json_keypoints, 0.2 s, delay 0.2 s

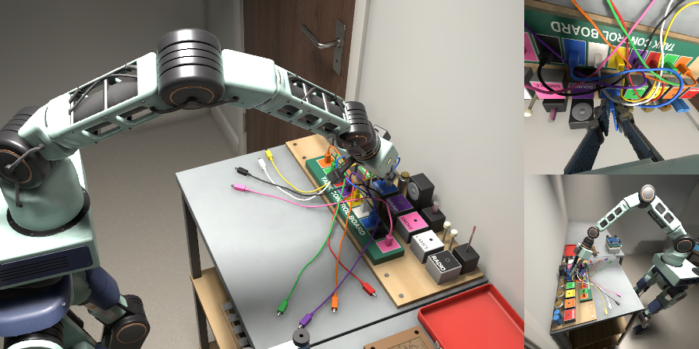R 718 -27 92, 50 29 -82, -49 87 1, 11. Base. Camera 159 -909 1009, 22 71 -67, 95 -30 0
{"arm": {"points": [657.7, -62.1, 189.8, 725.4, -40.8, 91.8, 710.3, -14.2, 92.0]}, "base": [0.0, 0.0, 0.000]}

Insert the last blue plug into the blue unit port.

{"arm": {"points": [657.6, -62.4, 178.5, 722.1, -36.8, 80.1, 712.3, -19.4, 80.3]}}
